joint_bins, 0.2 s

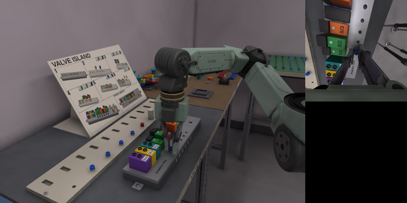R joints 67 106 -66 131 -63 97 149, 547 16 56, 0 0 -100, -98 -17 0, 11. Torso joints 575. Base. Camera 333 535 425, 43 -82 -38, -89 -46 -2

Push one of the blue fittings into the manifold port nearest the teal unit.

128 127 125 130 125 126 128 0 128 128 128 128
